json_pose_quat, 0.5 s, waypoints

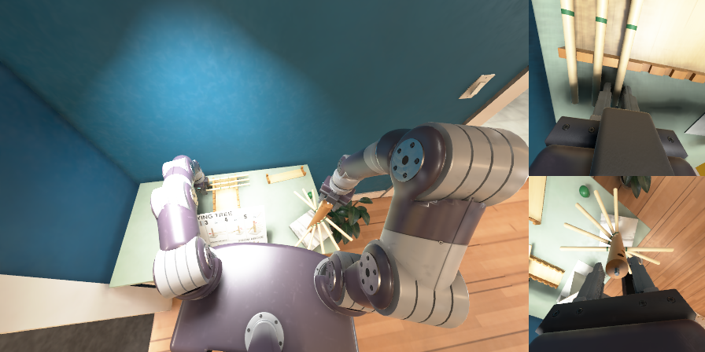R 325 -210 330, 1 0 -100, -52 -85 0, 47. L 508 398 26, -1 -1 -100, -97 -26 1, 23. Base. Camera 15 7 933, 57 4 -82, 8 -100 0
{"right": {"position": [0.325, -0.210, 0.330], "rotation": [0.000, 0.963, -0.270, 0.004], "gripper": 0.047}, "left": {"position": [0.508, 0.398, 0.026], "rotation": [0.005, 0.793, -0.610, -0.003], "gripper": 0.023}, "base": [0.000, 0.000, 0.000]}

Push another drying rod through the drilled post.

{"right": {"position": [0.325, -0.211, 0.330]}, "left": {"position": [0.508, 0.398, 0.023], "rotation": [0.003, 0.793, -0.610, -0.002]}}
